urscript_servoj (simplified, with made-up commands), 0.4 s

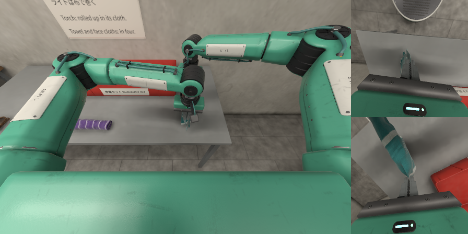R joints 100 22 -106 85 -78 80 -98, 633 -70 185, -4 0 -100, 36 93 -1, 3. L joints 89 12 -90 114 85 -92 96, 431 -50 186, 7 0 -100, 10 100 1, 2. Torso joints 643. Base. Head 0 55. Camera 128 -1 622, 57 0 -82, 0 -100 0
right: servoj([1.7506, 0.3765, -1.8530, 1.4904, -1.3543, 1.3879, -1.7076])
right: rq_move(248)
left: servoj([1.5456, 0.2148, -1.5656, 1.9839, 1.4796, -1.5987, 1.6681])
left: rq_move(249)
set_torso([0.643])
set_base([0.000, 0.000, 0.0000])
set_head([-0.0002, 0.9602])

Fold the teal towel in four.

right: servoj([1.8095, 0.3814, -1.8105, 1.4385, -1.3136, 1.4632, -1.7902])
right: rq_move(247)
left: servoj([1.6178, 0.1784, -1.4897, 1.9115, 1.5620, -1.6591, 1.6609])
left: rq_move(248)
set_torso([0.647])
set_base([0.000, 0.000, -0.0002])
